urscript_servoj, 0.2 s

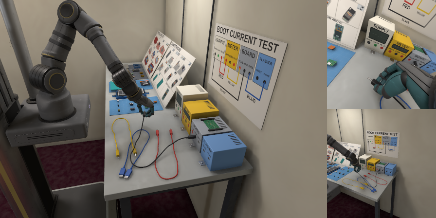R joints 133 -31 109 132 -94 -42 118, 426 -55 67, -10 34 -93, 94 -28 -20, 8, tips 14 30 103, 18 50 104, 3 51 105. Torso joints 519. Base. Camera 307 -847 541, 22 84 -49, 97 -24 2
servoj([2.3300, -0.5419, 1.8990, 2.3009, -1.6409, -0.7306, 2.0529])
rq_move(231)
set_thumb([0.014, 0.030, 0.103])
set_index([0.018, 0.050, 0.104])
set_middle([0.003, 0.051, 0.105])
set_torso([0.519])
set_base([0.000, 0.000, 0.0000])

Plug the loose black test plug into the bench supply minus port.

servoj([2.1434, -0.6222, 1.7969, 2.2404, -1.7891, -0.6870, 2.6078])
rq_move(255)
set_thumb([0.015, 0.041, 0.099])
set_index([0.018, 0.042, 0.101])
set_middle([0.004, 0.048, 0.103])
set_base([0.000, 0.000, -0.0001])
